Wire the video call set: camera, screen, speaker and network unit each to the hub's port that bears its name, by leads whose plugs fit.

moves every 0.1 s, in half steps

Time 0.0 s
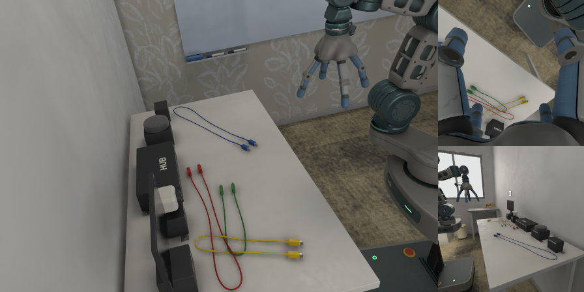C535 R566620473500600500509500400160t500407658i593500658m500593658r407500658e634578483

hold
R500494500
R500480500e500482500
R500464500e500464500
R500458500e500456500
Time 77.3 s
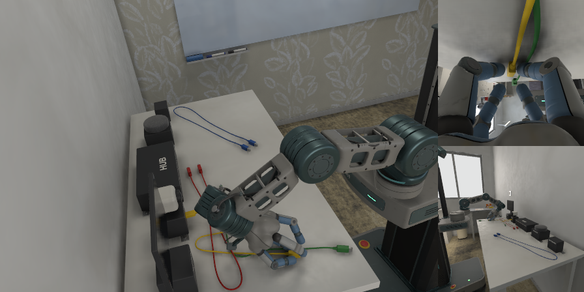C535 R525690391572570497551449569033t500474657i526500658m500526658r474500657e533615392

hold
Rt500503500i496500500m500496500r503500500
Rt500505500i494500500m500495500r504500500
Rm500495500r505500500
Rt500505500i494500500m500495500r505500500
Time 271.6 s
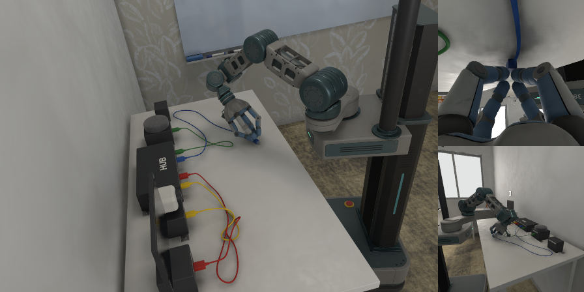C535 R508688526552569450582444509014t500483657i514500656m500516657r484500657e521606537

R493500493526500473500i510500504
R493502493524500473500
R495502497515500483500t500501500i508500503
R498500498
R500500500i507500503
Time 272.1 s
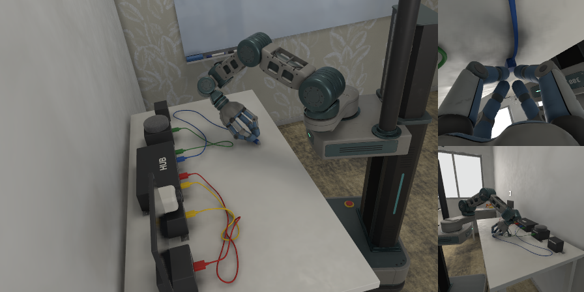C535 R507688525562567459573432500013t500483657i520500659m500516657r484500657e516606533

Ri501500500
Ri495500498
R500496500t500490500i504500498m500510500r490500500
R500486500t500487500i508500498m500513500r487500500
R500480502498502502500i509500499m500512500
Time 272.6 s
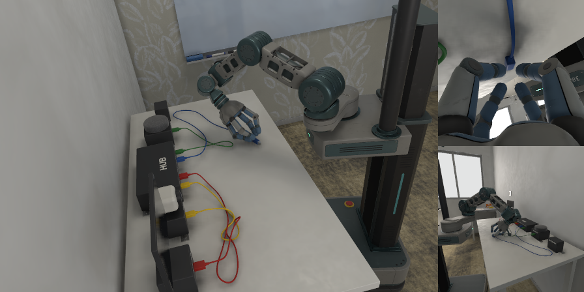C535 R507687525562567459573432500027t500476657i524500658m500523658r477500657e516605533

R503480504492506510500
R505482505487510517500
R507482507485512519500
R507482505483512519500
R505482507483512519500
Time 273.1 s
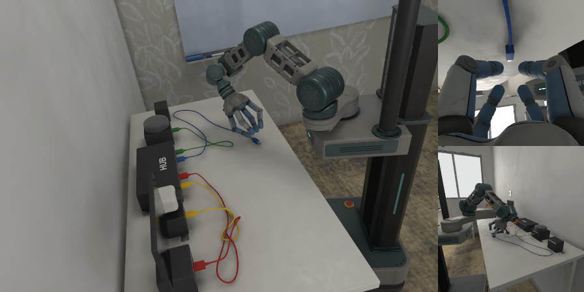C535 R508682526549570448582443501039t500471657i529500657m500529658r471500657e522599537

R505486505487510517500
hold
R500498500
R500500500498500500500
hold
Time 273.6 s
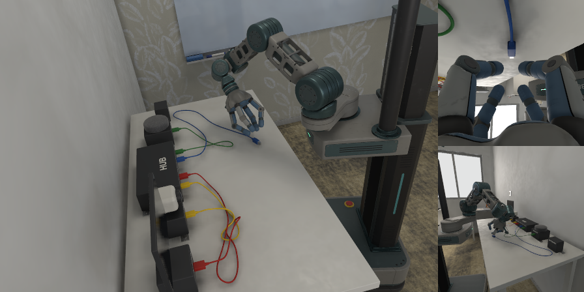C535 R508680526541570441586450501039t500471657i529500657m500529658r471500657e525597539

hold
R500504502t500509500i491500500m500490500r509500500
R502510502t500512500i489500500m500488500r512500500
R504512501t500511500i489500500m500489500r512500500
R504510501t500503499i495500498m500495498r505500498
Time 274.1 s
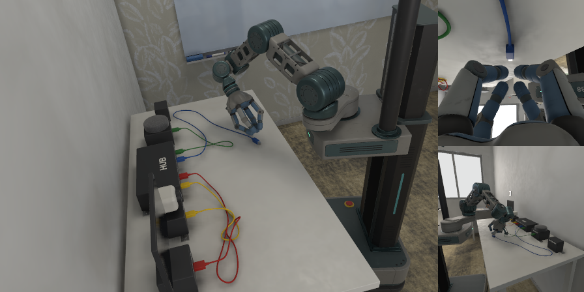C535 R509682526541569441586449501017t500482657i519500657m500519658r482500658e526599540

R502510502t500502500i496500500m500497500r503500500
R504510501t500503499i497500498m500496498r504500498
R504510499500498498500t500506498i493500497m500492497r508500497
R504510501t500501500i499500500m500499500r501500500
R502510502t500502499i496500499m500496499r503500499
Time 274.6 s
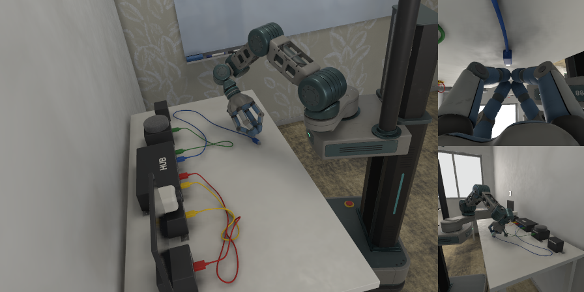C535 R510684527542569441586449502009t500486656i514500655m500513656r487500656e526601540

R502510502t500498501i503500502m500502501r498500501
R500512500t500498501i502500502m500503502r497500502
R500512500i503500502
R500510500
R500510498
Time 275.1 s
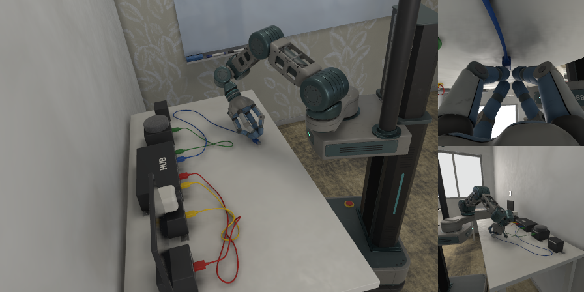C535 R510687527542569441586449502013t500484657i516500657m500516658r484500657e526604540

R495506497
R493504495
R490504492
R488504492t500496502
R488504492
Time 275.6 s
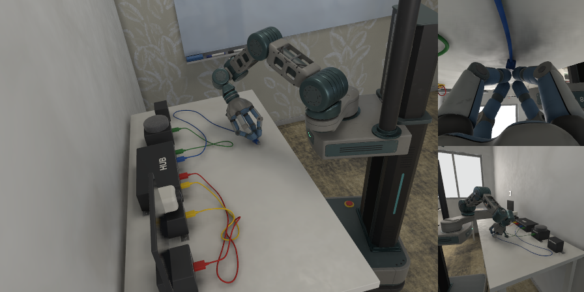C535 R508688525542569441586449502009t500488655i516500657m500516658r484500658e525605539

R488504492t500493503
R488502490t500493504
R488502490500500502500t500493503i502500501
R495500497492500514500t500498501
R502500502482500526500t500501500i504500502
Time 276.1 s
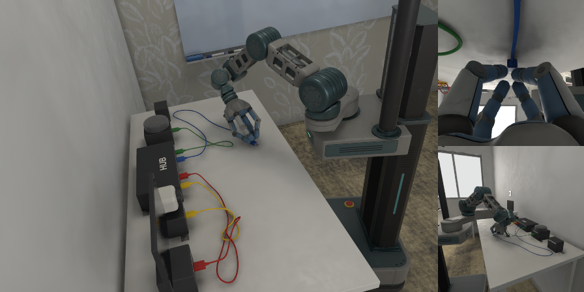C535 R506688524538569439589454504017t500480659i514500656m500516658r484500658e524604539

R507500505479500530500t500503499i504500502
R507500505479500528500i505500503
R505500503487502517500t500502499i506500503
R502500502495502505500
Rt500501499i507500503
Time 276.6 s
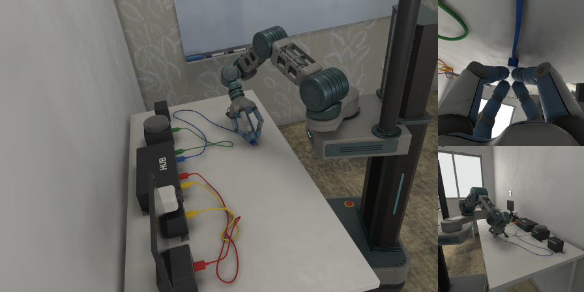C535 R507688524526567431595470507014t500483658i514500657m500516658r484500658e530606544

hold
R500502500i507500503
Rt500505500i498500502m500494500r505500500
R498506500i497500501
R498508500502500498500t500505500i496500500m500494500r505500500
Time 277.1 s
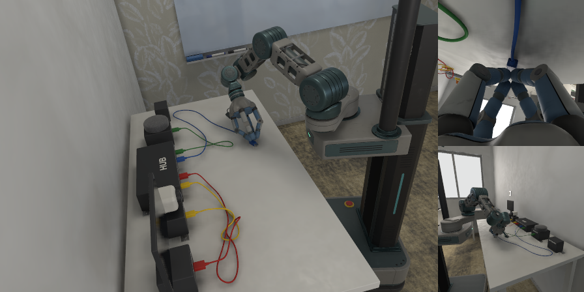C535 R507688524527567431595470507006t500487658i511500657m500512658r487500658e529606544

R498506500505500493500t500505500i495500500m500494499r505500500
R495502497511500484500t500506500m500493499r506500500
R493502495516500477500t500506499i496500500r507500499
R493502493521498472500t500505497i495500497m500491496r507500496
R493504493523500467500t500509495i489500494m500485492r513500493
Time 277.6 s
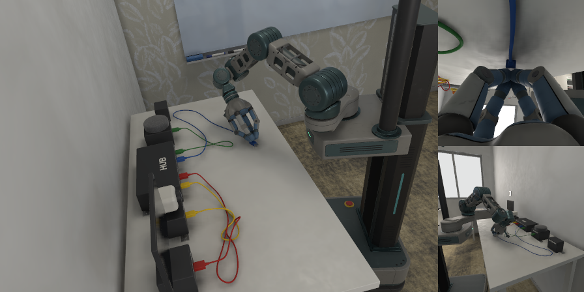C535 R506688524539569440588453503003t500489658i510500658m500511660r489500659e525605540

R495504495519500472500t500512494i484500492m500481490r517500491
R498502498511500484500
Ri485500492r516500491
hold
hold
R509500503497498507500t500510495i486500492m500484491r514500492
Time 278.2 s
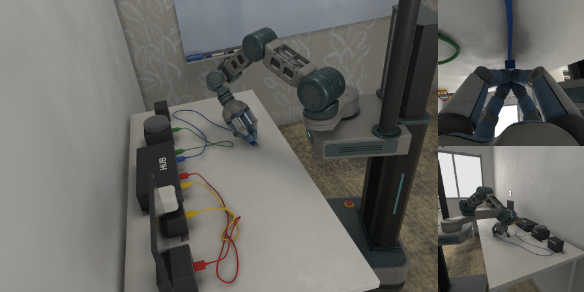C535 R505688524546569444583444499001t500490658i509500658m500510660r490500659e520605538

R513496506490498514500t500501497i496500495m500494494r505500495
R516496507485500521500t500491499i509500498m500507497r492500498
R513498506480500526500t500486499i515500499m500513498r486500499
R513500504479500530500m500512499
R511502504479500530500
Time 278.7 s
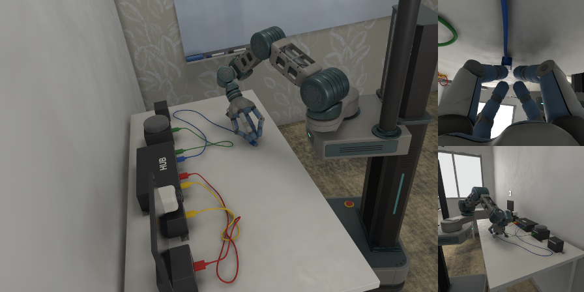C535 R508688525535569436591460506019t500481657i519500657m500518657r481500657e529605542

R507502503482500524500t500496500
R502502500486500515500t500497500
R495502497t500499500
R491504496501500496500
R491504496508500488500t500501500
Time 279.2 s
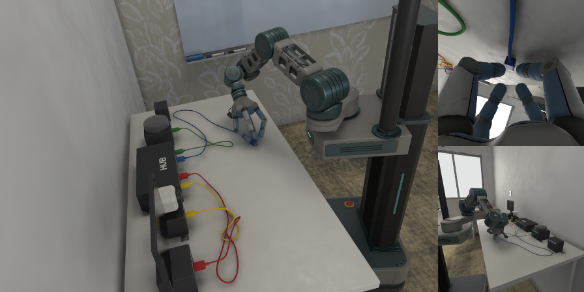C535 R508688524525566429596474509030t500475657i524500657m500524657r476500658e531607545

R491504496513500483500
R491504496516500479500
R491504497520500474500
R491506497520500474500
R493508495516500479500
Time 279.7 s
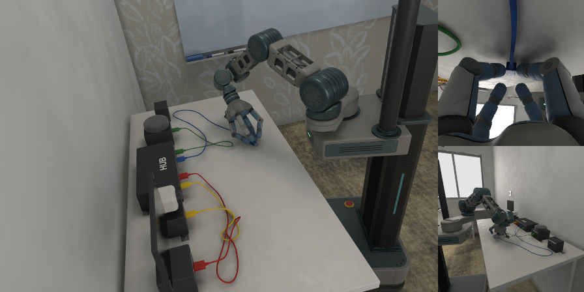C535 R506690524539569439589454504029t500475657i525500657m500524657r476500658e525606540

R495506497510500486500
hold
hold
Rt500498501i502500501m500496501r505500500
hold
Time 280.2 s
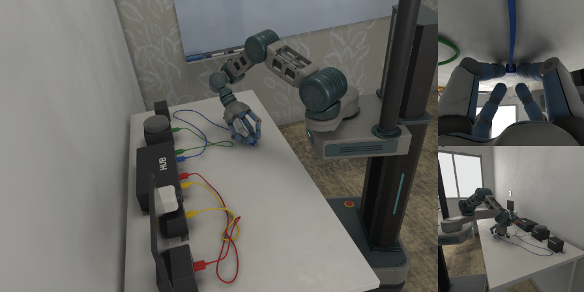C535 R506690523543569442586448502027t500476657i524500657m500523658r478500658e522607539

R500502500m500495500r506500500
Rm500494500r506500500
Rm500494500r506500500
Rm500494500r506500500
Rm500494500r506500500
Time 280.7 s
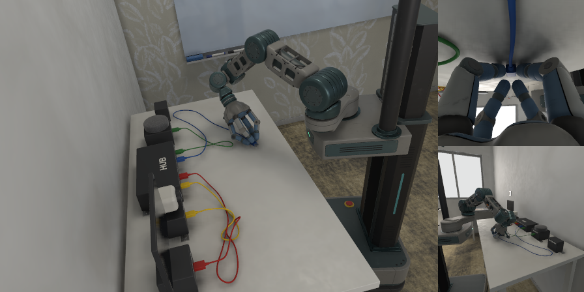C535 R506690523543569442586449502019t500476657i524500657m500515658r486500658e522607539

Rm500494500r506500500
Rm500494500r506500500
Rm500494499r506500499
Rt500507497i489500495m500487492r513500492
Rt500522488i467500480m500465473r534500473
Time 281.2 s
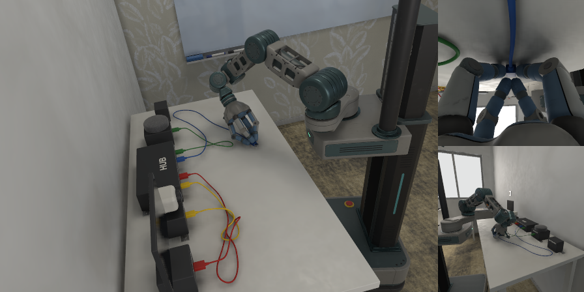C535 R506690523543569442586448502013t500478656i521500656m500510658r491500658e522607539

Rt500534476i451500459m500452449r548500449
Rt500529481i458500467m500456457r544500457
Rt500523486i465500475m500462467r537500467
Rt500523486i463500473m500461465r539500465
R500502500
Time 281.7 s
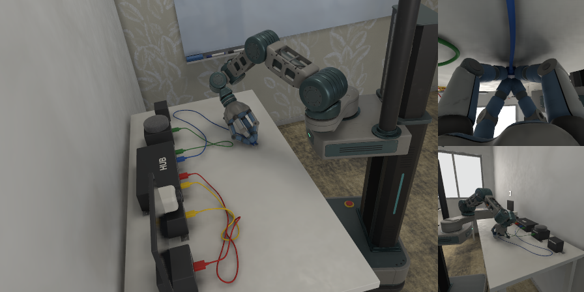C535 R506691523543569442586449502009t500480655i519500655m500508657r492500657e522607539

Rt500524486
R500502500
R500502500
hold
R500502500
hold
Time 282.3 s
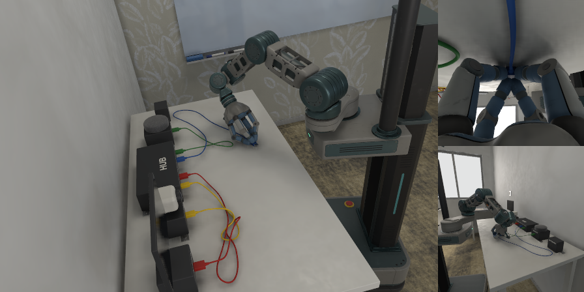C535 R506691523543569442586449502009t500480655i519500655m500508657r492500657e522607539

R502502500
hold
Rt500527482i459500467m500457458r543500458
R500502500t500530479i455500461m500453451r546500451
Rt500533476i452500455m500451445r549500445
hold
Rt500532480m500465470r535500470
Rm500504501r496500501
hold
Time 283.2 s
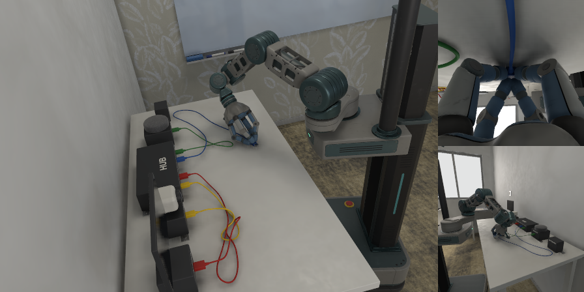C535 R506691523543569442586449502009t500481655i519500655m500509657r492500657e522608539

hold
hold
hold
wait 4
R500492500
R500480500
